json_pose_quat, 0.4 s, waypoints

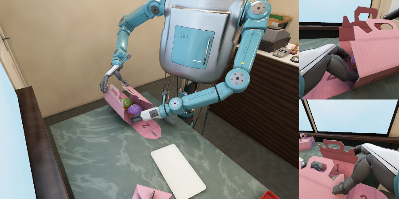R 375 -295 125, 33 63 -70, 92 -38 9, 96, tips 18 -22 116, 21 116 119, 4 116 120. L 404 -129 17, -18 -69 -70, -92 36 -12, 57, tips 19 -13 124, 21 -85 126, 6 -84 125. Base. Camera 991 259 641, -71 -40 -58, -51 86 3
{"right": {"position": [0.375, -0.295, 0.125], "rotation": [0.176, -0.759, -0.526, -0.342], "gripper": 0.096, "thumb": [0.018, -0.022, 0.116], "index": [0.021, 0.116, 0.119], "middle": [0.004, 0.116, 0.120]}, "left": {"position": [0.404, -0.129, 0.017], "rotation": [0.284, 0.501, -0.775, 0.261], "gripper": 0.057, "thumb": [0.019, -0.013, 0.124], "index": [0.021, -0.085, 0.126], "middle": [0.006, -0.084, 0.125]}, "base": [0.000, 0.000, 0.000]}

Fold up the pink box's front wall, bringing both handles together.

{"right": {"position": [0.343, -0.282, 0.131], "rotation": [0.189, -0.762, -0.523, -0.333], "index": [0.022, 0.115, 0.119], "middle": [0.004, 0.115, 0.120]}, "left": {"position": [0.403, -0.127, 0.009], "rotation": [0.283, 0.505, -0.774, 0.255], "gripper": 0.062, "thumb": [0.016, -0.009, 0.124], "middle": [0.004, -0.085, 0.126]}}
